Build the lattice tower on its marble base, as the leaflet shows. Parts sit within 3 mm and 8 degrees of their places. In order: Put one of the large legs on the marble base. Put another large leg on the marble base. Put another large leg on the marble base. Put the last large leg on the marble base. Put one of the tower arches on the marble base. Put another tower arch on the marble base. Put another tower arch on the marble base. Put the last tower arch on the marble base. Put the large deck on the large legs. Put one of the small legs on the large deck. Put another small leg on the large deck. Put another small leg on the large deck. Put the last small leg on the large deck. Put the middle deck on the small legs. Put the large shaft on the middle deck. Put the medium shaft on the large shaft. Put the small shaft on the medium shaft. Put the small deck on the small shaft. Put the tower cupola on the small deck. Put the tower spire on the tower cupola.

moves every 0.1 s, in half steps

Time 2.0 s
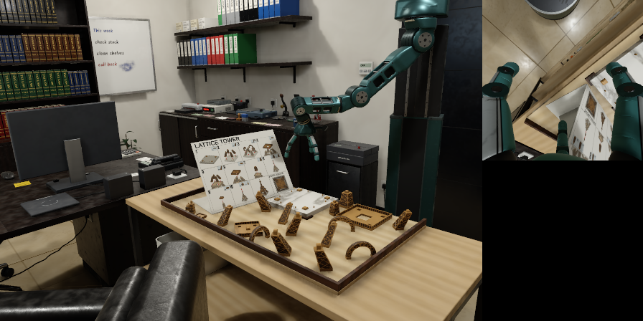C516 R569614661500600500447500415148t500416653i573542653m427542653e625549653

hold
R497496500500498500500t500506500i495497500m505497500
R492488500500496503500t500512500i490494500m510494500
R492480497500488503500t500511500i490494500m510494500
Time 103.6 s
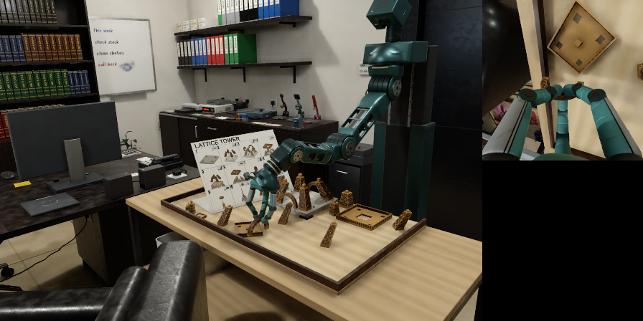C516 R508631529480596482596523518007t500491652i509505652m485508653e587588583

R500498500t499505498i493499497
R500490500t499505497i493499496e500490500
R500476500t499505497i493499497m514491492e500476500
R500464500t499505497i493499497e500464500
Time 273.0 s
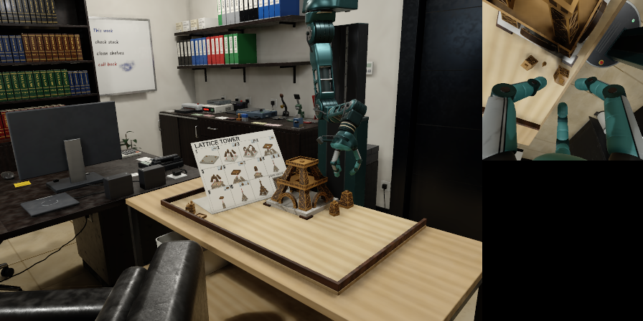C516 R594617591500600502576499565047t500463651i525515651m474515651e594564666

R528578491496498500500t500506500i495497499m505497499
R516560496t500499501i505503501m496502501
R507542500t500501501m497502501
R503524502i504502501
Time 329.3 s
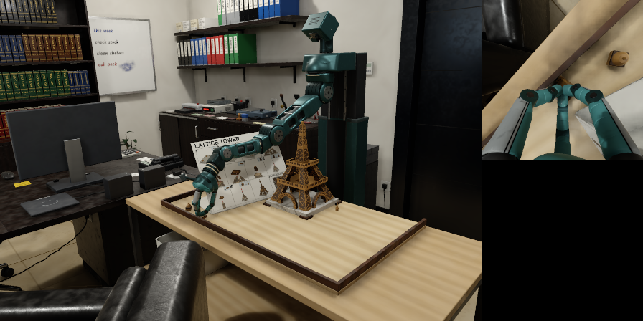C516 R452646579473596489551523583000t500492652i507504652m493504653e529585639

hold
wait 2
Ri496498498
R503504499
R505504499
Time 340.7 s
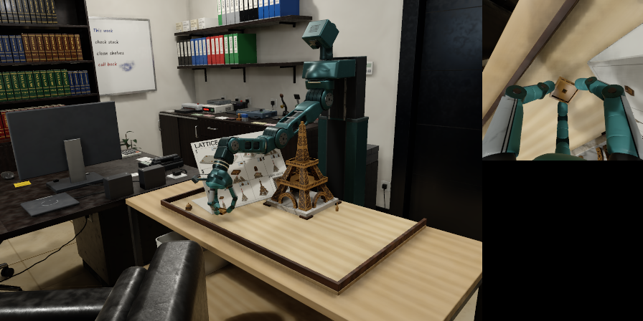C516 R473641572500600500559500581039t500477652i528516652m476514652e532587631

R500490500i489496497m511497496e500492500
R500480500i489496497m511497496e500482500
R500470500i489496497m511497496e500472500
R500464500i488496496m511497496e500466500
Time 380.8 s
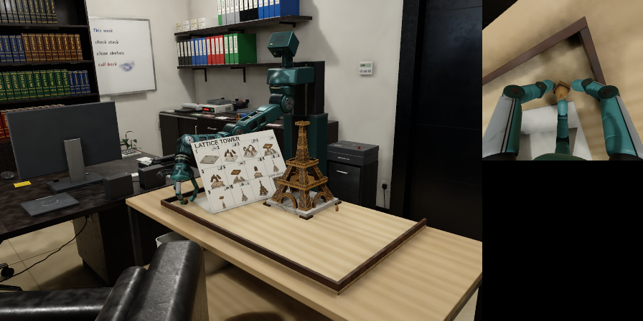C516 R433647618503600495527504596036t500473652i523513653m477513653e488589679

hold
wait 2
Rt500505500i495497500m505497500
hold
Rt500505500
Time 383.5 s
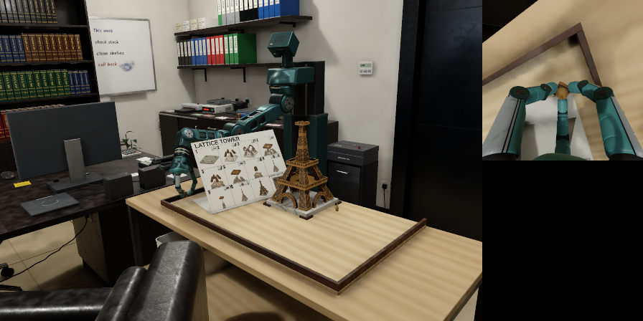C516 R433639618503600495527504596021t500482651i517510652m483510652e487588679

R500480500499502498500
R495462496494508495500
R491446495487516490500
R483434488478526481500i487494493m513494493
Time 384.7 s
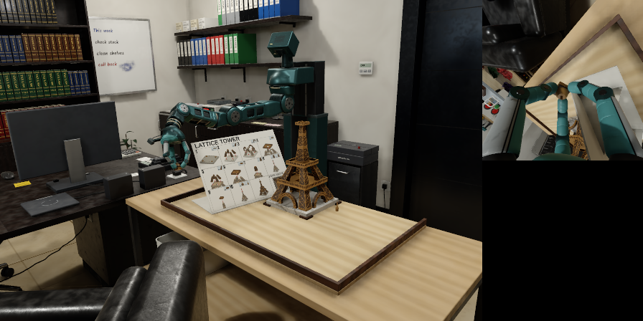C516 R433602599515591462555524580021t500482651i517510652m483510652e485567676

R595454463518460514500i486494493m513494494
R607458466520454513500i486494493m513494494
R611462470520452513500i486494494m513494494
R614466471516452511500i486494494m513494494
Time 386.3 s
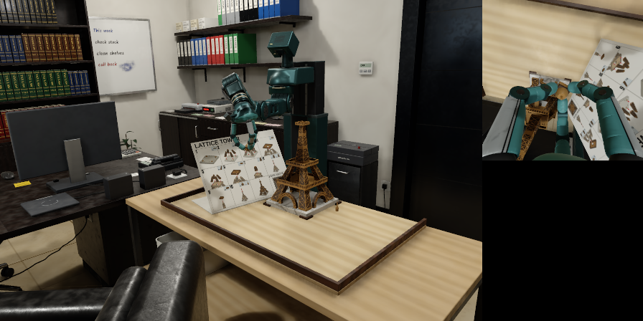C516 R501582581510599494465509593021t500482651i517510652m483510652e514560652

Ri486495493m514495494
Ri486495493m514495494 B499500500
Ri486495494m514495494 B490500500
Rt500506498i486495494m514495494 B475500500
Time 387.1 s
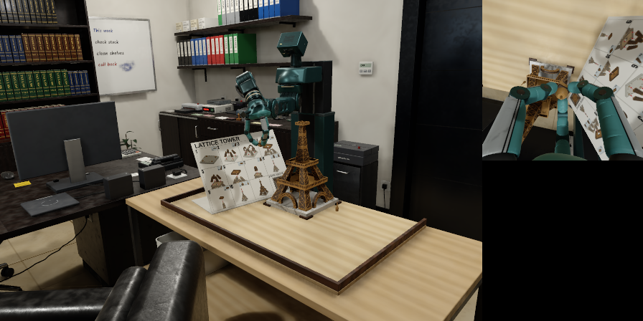C516 R516581594509599493465510593021t500481652i517510652m483510652e528560665

Rt500507497i486495493m514495494
Ri486495493m513495494
Ri486495494m513495494
Ri486495494m514495494
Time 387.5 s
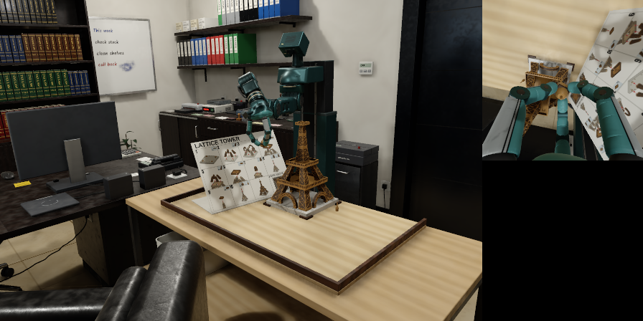C516 R516583595510599494465509593021t500481652i516509652m483510652e530560667

Ri486495494m514495494
Ri485495493m514495494
Ri485495493m514495494
Ri485495493m514495493
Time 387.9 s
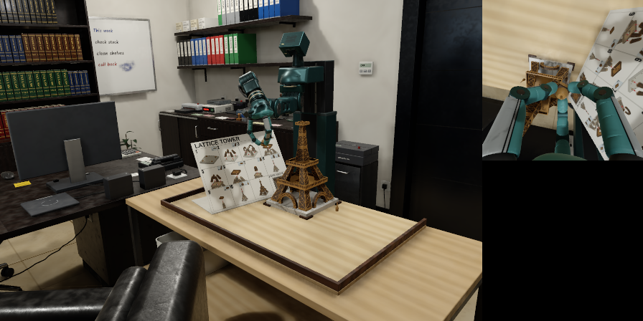C516 R517582596510599494465509593021t500481652i517510652m483510652e530560667

Ri485495493m514495493
Ri485495493m514495493
R503496500i485495493m514495494
R506492501500498500500i485495493m513496494
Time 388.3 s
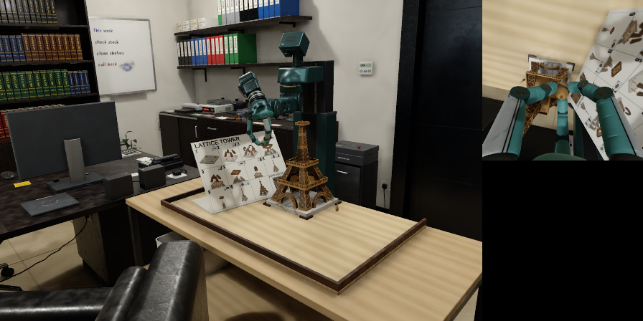C516 R517582596510599494465509593021t500481652i517510652m483510652e530560667

R514484502501496502500i485495493m513496494
R525468503501492502500i485495493m514495494
R538452504501490502500i485495493m514495494
R553436507502486503500t500506497i485495493m514495494
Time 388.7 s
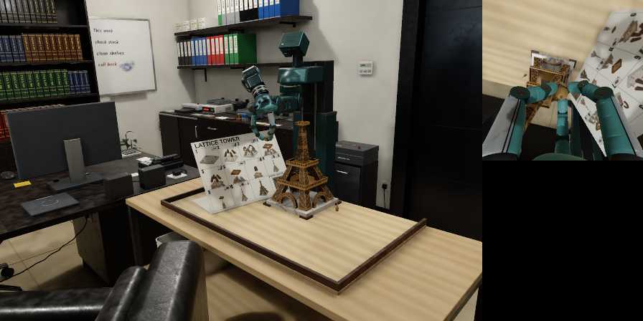C516 R522576596509599495460508591021t500481652i517510652m483510652e532556666

R565422508504482505500i485496493m514495494
R574414511502478506500i485496493m514495493
R578414513499478506500i485496493m514495493
R581428513499478506500i485496493m514495493
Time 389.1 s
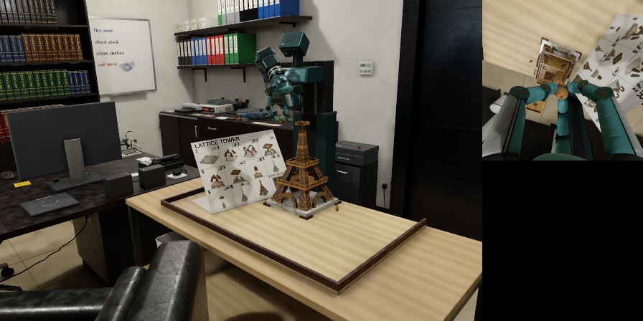C516 R537558598505600497446505584021t500481651i517510652m483510652e541542664

R578448513501478504500i485496493m514496494
R570474512504480502500i485496493m514496494
R556496510506486501500i485496493m514496494
R539518508506490501500i485496493m514496494
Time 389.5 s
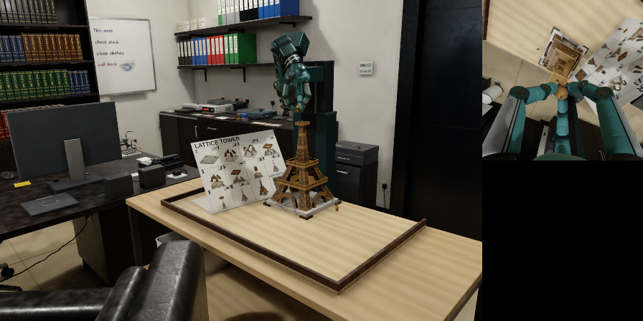C516 R552551601503600500435502576021t500481651i517510652m483510652e550537663

R522528506i485496493m514496494
R510526503i485496493m514496494
R503518500502498499500i485496493m514496494
R501510502i485496493m514496494
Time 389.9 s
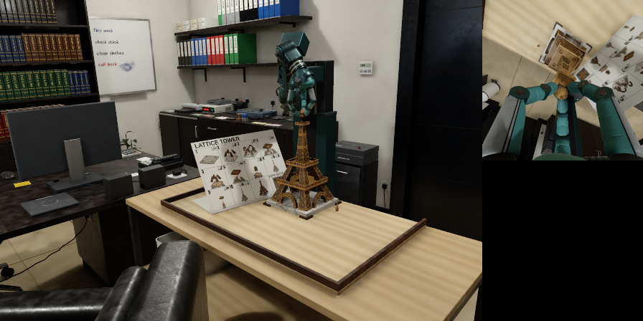C516 R555557602503600502433501574021t500481651i516510652m483510652e551544661

R500502503500500500500i485496493m514496494
Ri485496493m514496494
Ri485496493m514496494
Ri485496493m514496494
Ri485496493m514496494
R500500500i485496493m514496494
Ri485496493m514496494
Ri485496493m514496494
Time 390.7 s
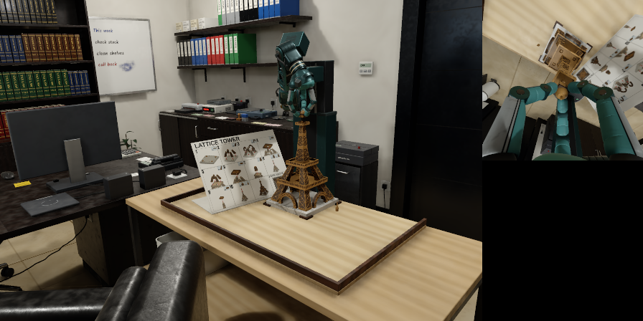C516 R556557602503600502433501574021t500481651i516510652m483510652e551545661

R497504500498498501500i485496493m514496494
R497510500497498500500i485496493m514496494
R497516500497498500500i485496493m514496494
R497516500i485496493m514496494
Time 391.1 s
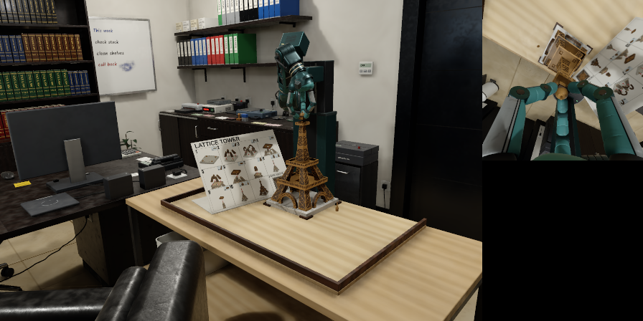C516 R555560602503600500432502573021t500481651i516510652m483510652e551548661

R500514500i485496493m514496494
R500508500i485496493m514496494
R500506500t500506498i485496493m514496494
R500506500i485496493m514496494
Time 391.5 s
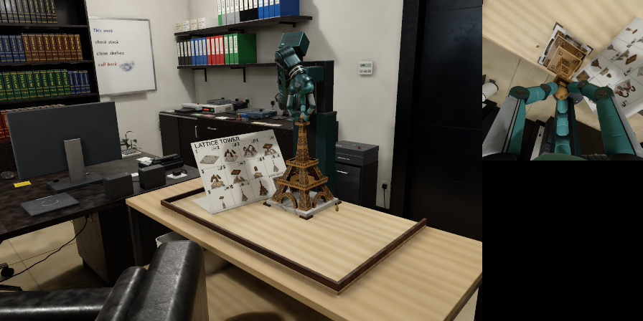C516 R555561602503600500432502573021t500481652i516510652m483510652e550551660

R500506500i485496493m514496494
R500504500i485496493m514496494
Ri485496493m514496494
Ri485496493m514496494
Ri485496493m514496494
Ri485496493m514496494
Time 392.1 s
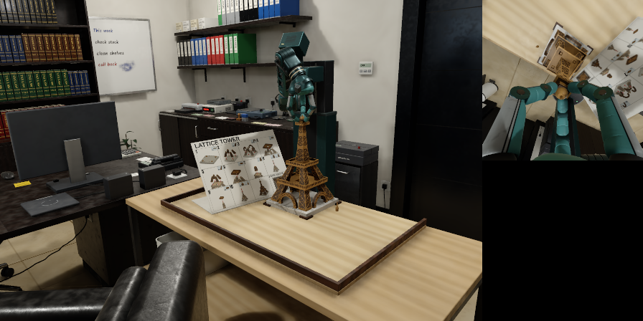C516 R555562602503600500432502573021t500481652i516510652m483510652e550552660

Ri485496493m514496494
Ri485496493m514496494
Ri485496493m514496494
Ri485496493m514496494
Rt500504498i489497495m510497496
Rt500501499i497499499m503499499
Rt500499500i501500500m499500500
Rt500499500i501501500m499501500
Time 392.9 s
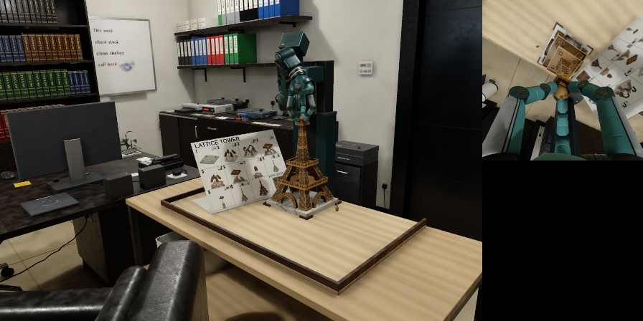C516 R555562602503600500432502573024t500480652i517510652m482510652e550552660

Rt500498500i501501500m499501500
Rt500497500i502501500m498501500
Rt500494500i505503500m495503500
hold
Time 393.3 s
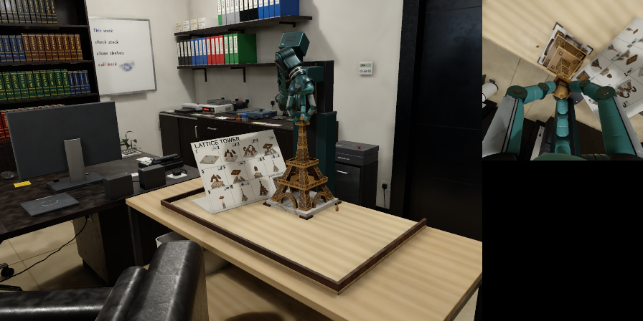C516 R555562602503600500432502573030t500477652i520511652m480512652e550552660

Rm497502500
hold
Rt500499500
R500492500
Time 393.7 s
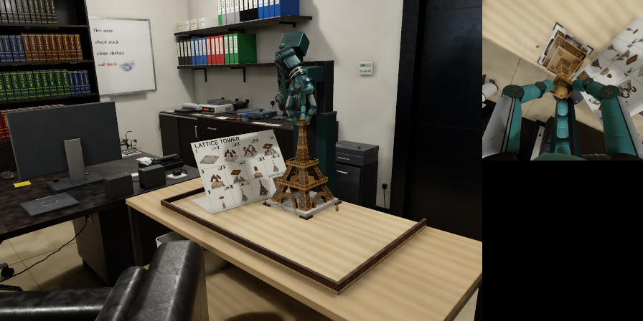C516 R555562602503600500432502573037t500473652i523513652m477513652e550552660

R500484500
R500474500
R501470502
R501472502
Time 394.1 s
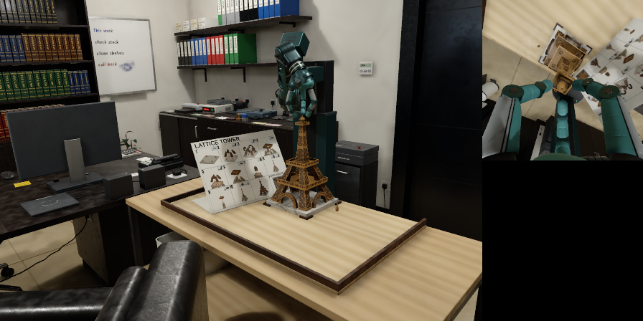C516 R555557602503600500432502573037t500473652i523513652m477513652e551546661

R500482500
R498492501
hold
hold
R500500500
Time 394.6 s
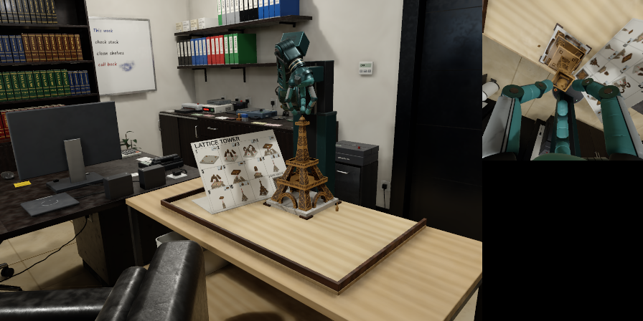C516 R555555602503600500432502573037t500473652i523513652m477513652e551543662

R500498500t500502500i497498500m503498500
R500494497t500508500i492496500m508496500
R500486497t500511500i490494500m510494500
R503476498t500501500i498499499m502499499
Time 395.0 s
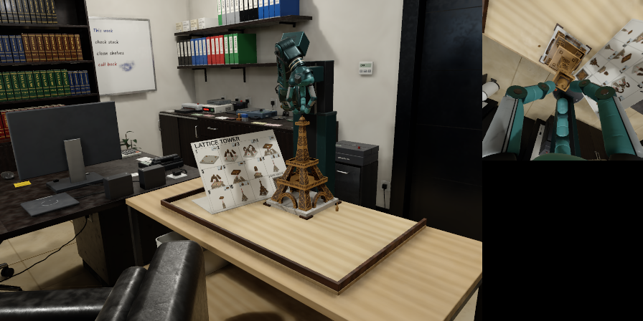C516 R555554601503600500432502573024t500479652i518510653m482510653e551541662

R506470495497502500500t500504499i493496497m507496497
R511472489496504501500t500503500i498499500m502499500
R518480481495504504500t500504499i496498499m504498499
R531500471495506504500t500505498i494496497m506496497
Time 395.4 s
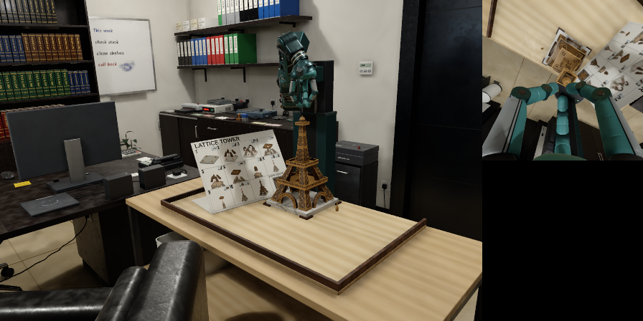C516 R557548599502600498433503574015t500483652i514508652m486508652e554531665

R542522463495510506500t500499501i501501501m499501501
R548550458496512508500t500502500i498499500m502499500
R554572459499512508500t500499502i503502503m497502503
R554590459502512509500t500501500i499499500m501499500
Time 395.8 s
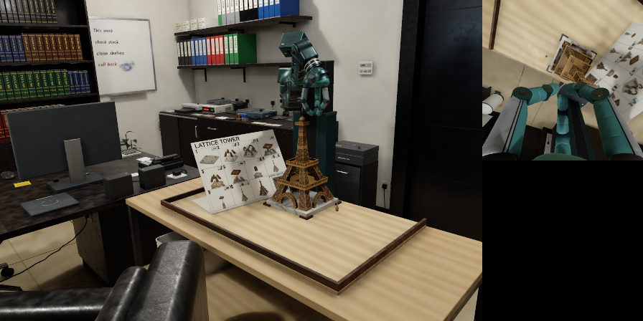C516 R567558591496600496439501580012t500485652i512507651m488507651e562537662

R550600464500512510500t500504498i494497497m506497497
R545608470501516512500t500500501i501501500m499501500
R540612474500518513500t500499501
R534612479499518511500
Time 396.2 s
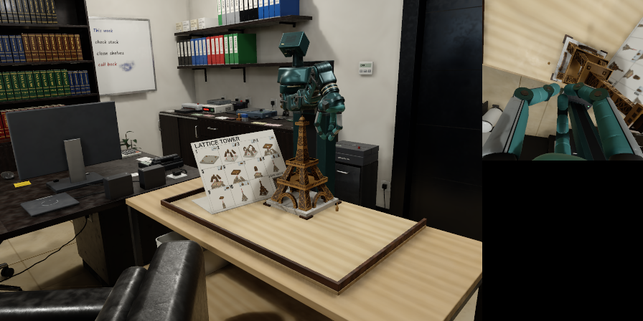C516 R577581584487599498449495586011t500485652i511507651m489507651e572553659

R532614483497520510500
R529616485496520508500
R524616489493518508500
R521610491493512508500
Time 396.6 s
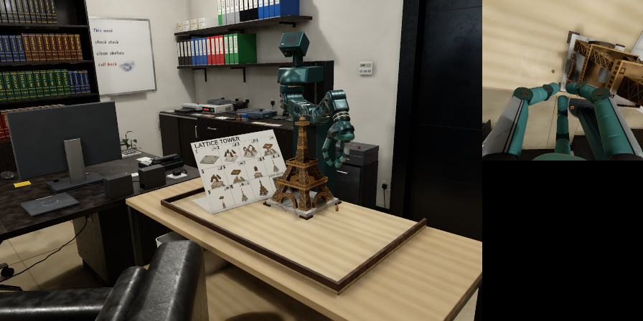C516 R583606581481598498462495593014t500484653i513508652m487508652e579571659

R518598494495508506500
R510582497495506504500
R504564499
R503542500498500501500
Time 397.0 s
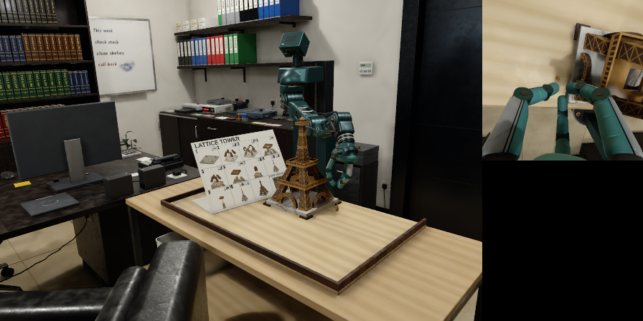C516 R586624580478597496467496594014t500484653i513508652m487508652e582582662

R501524502
R500510500
hold
hold
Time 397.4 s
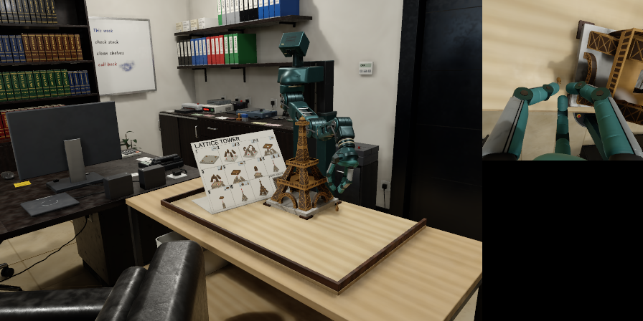C516 R586627580477597495467497594014t500484653i513508652m487508652e582584662

hold
R500506500
R500518500e500518500
R501532502e500534500
R500534500e500538500
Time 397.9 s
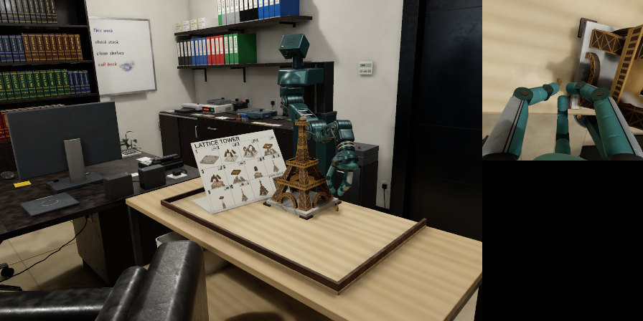C516 R586631580477597496467496594014t500484653i513508652m487508652e582588663

R500524500e500526500
R498510501e499512498
hold
hold
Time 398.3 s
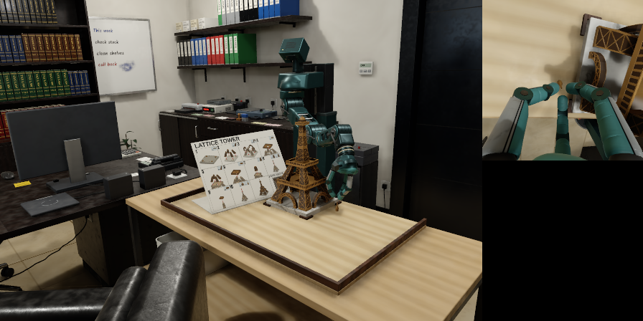C516 R586635580477597496467496594014t500484653i513508652m487508652e582592662

hold
hold
R500506500
R498510501500502500500
R500520503
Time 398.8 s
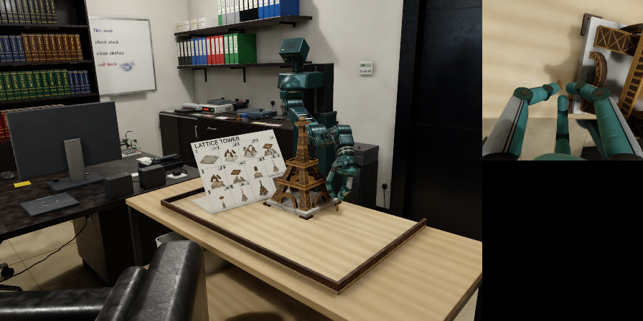C516 R586636580477597496467496594014t500484653i513508652m487508652e582592663

R500528503
R500532500
R500528500
R500522500
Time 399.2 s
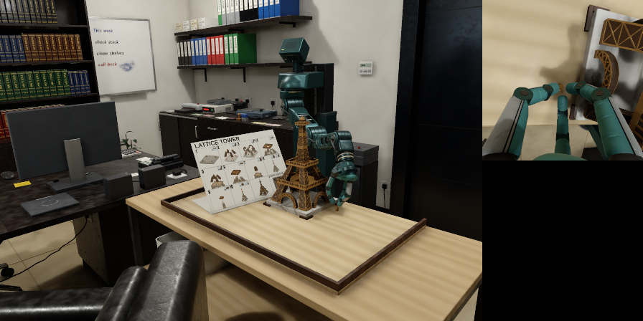C516 R586642580477597496468496595014t500484653i513508652m487508652e582594663

R500514500
R500506500
hold
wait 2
Rt500505500i497498501m503498501
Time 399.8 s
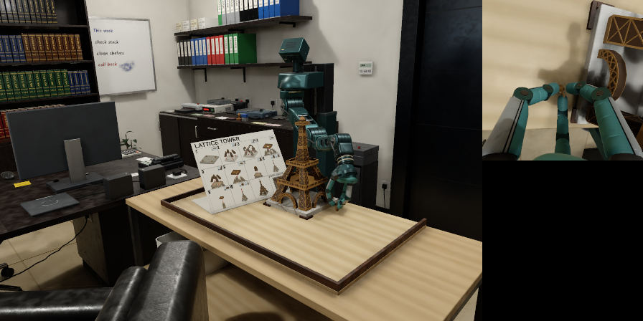C516 R586644580477597496468496595014t500484653i513508652m487508652e582595664

hold
Rt500505500i496498500m504498500
Rt500505500i495497500m505497500
Rt500505500i495497500m505497500
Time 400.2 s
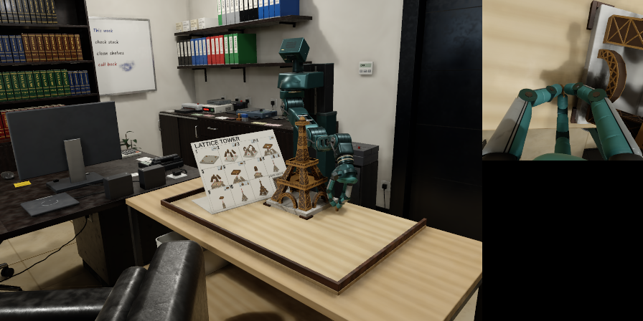C516 R586644580477597496468496595005t500490653i510506653m490506653e582595664

Rt500505500i495497500m505497500
R498498501t500502499i497498498m503498498
R498494501t500505497i493496495m507496495
R500488500t500508495i489494493m511494493
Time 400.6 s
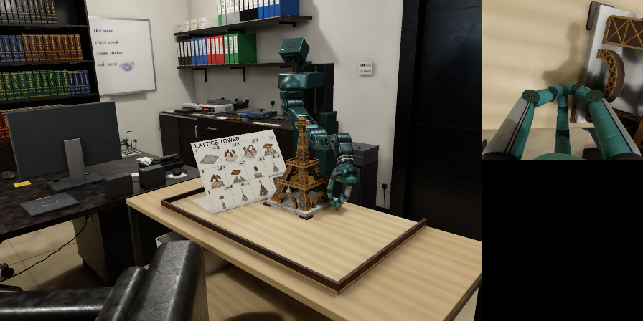C516 R585643580477597496468496595001t500492653i508505653m492505653e581595664

R500480500
R500476500
R500476500
R500480500
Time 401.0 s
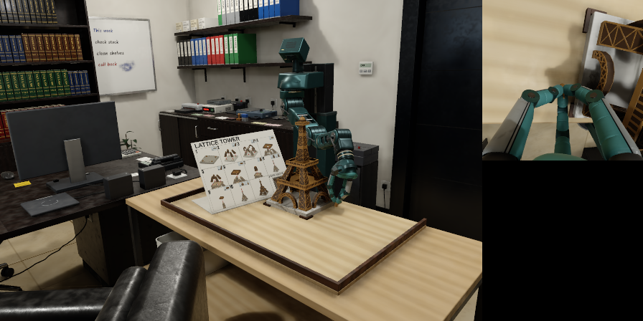C516 R585639580477597496468497595000t500493652i507504653m493504653e582594663

R500484500
R500488500
hold
hold
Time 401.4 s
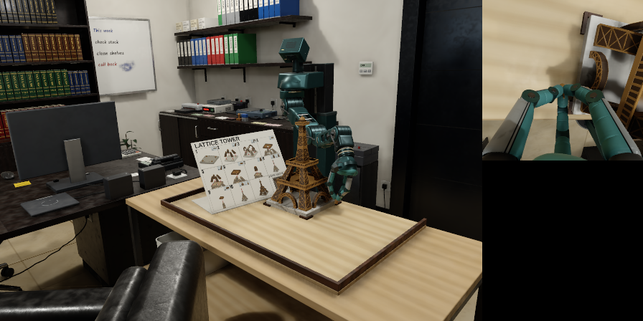C516 R586636580477597496467497595000t500493652i507504653m493504653e582593663

hold
R500492500
R500480500
R500462500
R497444500
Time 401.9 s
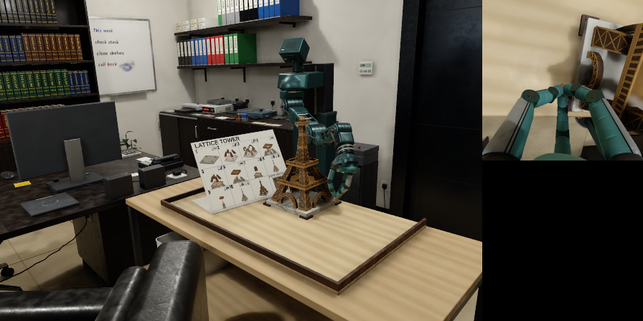C516 R586632580477597496468496595000t500493652i507504653m493504653e582591662

R494422499501498502500
R491406502503496500500
R486392505504496499500
R480384507503494498500
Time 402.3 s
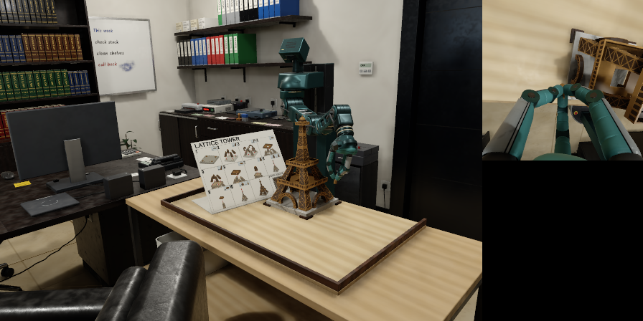C516 R584613580477597497465495594000t500493652i507504653m493504653e581578660

R476382511
R472384516502496496500
R471384518
R467384520499498496500
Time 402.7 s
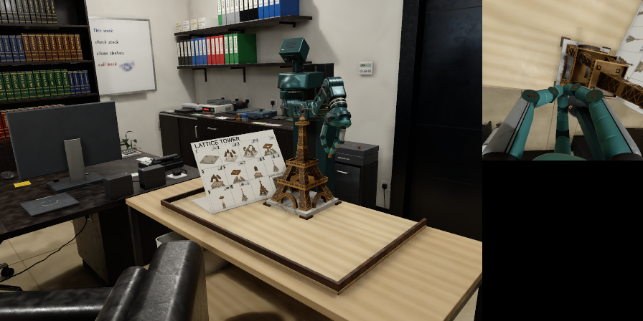C516 R578587583479598497462495592000t500493652i507504653m493504653e577561659

R465386524498498494500
R462388526497500492500
R456390531497502492500
R452396537496502495500
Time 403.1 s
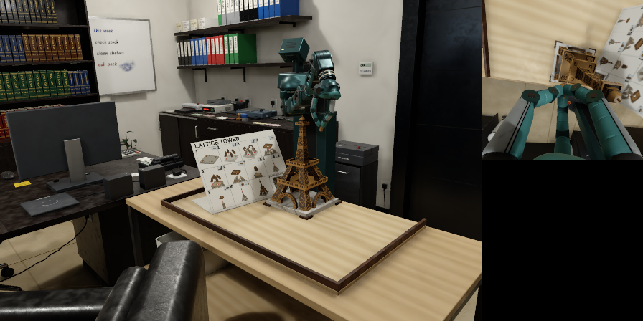C516 R570563589484599495462499592000t500493652i507504653m493504653e570544662

R450410541499504496500
R452428542501504494500
R455452540502504496500
R461472535503504498500
